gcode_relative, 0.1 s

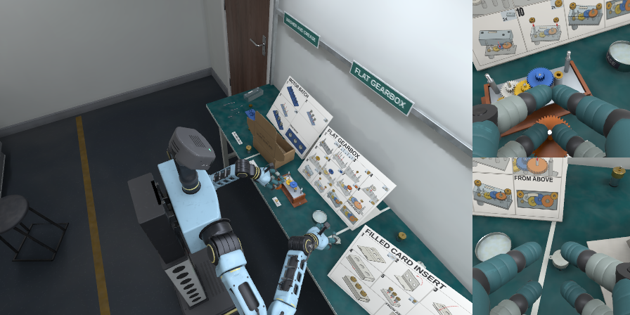R 500 -290 154, 79 14 -60, 17 -98 0, 14, tips 19 -15 131, 19 15 131, -19 15 131, -19 -16 131. L 469 41 131, 75 -27 -60, -34 -94 -1, 0, tips 19 7 131, 19 -7 130, -19 -10 131, -19 8 131. Base. Camera -13 -607 1259, 24 60 -76, 90 -43 -4

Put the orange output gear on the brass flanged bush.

T1 G91 G1 X0.0 Y0.0 Z0.0 A0.0 B0.0 C0.0 S14.4
T2 G91 G1 X0.0 Y-0.5 Z0.1
